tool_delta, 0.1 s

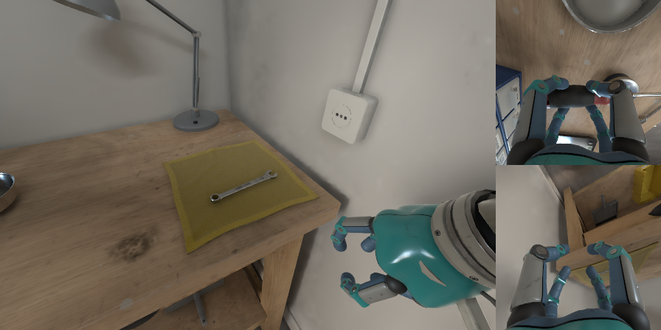R 141 249 138, -16 91 39, -70 -38 61, 39, tips 0 -26 123, 26 0 123, 0 26 123, -26 0 123. L -677 226 196, -6 100 0, 100 6 2, 39, tips 0 24 122, 28 0 123, 0 -28 123, -24 0 123. Base. Camera 318, 0 59 81, 100 0 0

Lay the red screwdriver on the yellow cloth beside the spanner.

R500500500500500500501t500500500i500500500m500500500r500500500 L512554498499499487485t500485493i476500490m500525489r521500490
